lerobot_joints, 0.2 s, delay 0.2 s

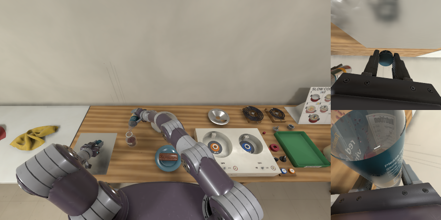R joints -30 94 -3 39 99 16 -32, 656 222 111, 53 61 -58, 22 56 80, 61. L joints 53 43 85 29 106 44 -162, 450 455 54, 80 -5 -60, 15 98 12, 33. Torso joints 872. Base. Head 0 49. Camera 22 3 886, 66 0 -75, 0 -100 0
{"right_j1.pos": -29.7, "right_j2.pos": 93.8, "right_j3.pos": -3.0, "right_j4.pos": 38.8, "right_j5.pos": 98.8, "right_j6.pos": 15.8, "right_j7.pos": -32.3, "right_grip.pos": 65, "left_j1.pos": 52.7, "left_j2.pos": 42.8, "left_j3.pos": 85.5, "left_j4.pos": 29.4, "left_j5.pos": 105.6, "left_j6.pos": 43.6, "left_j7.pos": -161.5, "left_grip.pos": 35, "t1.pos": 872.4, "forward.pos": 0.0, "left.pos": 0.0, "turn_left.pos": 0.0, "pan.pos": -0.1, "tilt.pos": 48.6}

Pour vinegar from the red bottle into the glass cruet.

{"right_j1.pos": -29.7, "right_j2.pos": 93.8, "right_j3.pos": -3.0, "right_j4.pos": 38.8, "right_j5.pos": 98.8, "right_j6.pos": 15.8, "right_j7.pos": -32.3, "right_grip.pos": 59, "left_j1.pos": 52.7, "left_j2.pos": 42.8, "left_j3.pos": 85.5, "left_j4.pos": 29.4, "left_j5.pos": 105.6, "left_j6.pos": 43.6, "left_j7.pos": -161.6, "left_grip.pos": 29, "t1.pos": 872.5, "forward.pos": -0.1, "left.pos": 0.0, "turn_left.pos": 0.0, "pan.pos": -0.1, "tilt.pos": 48.6}
